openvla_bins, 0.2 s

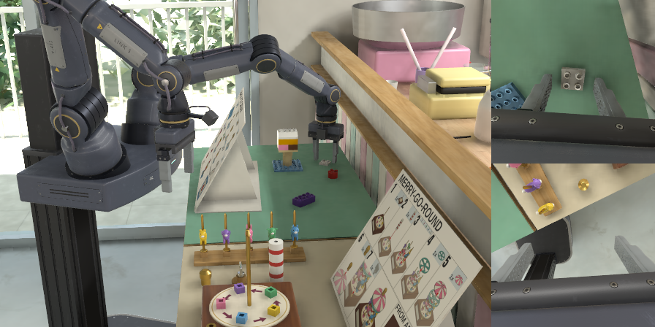R -149 29 1400, 2 94 34, -31 33 -89, 110. L 271 -20 2147, 2 94 34, 88 15 -45, 56. Base. Camera 747, -2 -94 -34

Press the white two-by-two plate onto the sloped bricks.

128 128 128 128 128 128 255 128 132 130 128 128 128 129 128 128 128
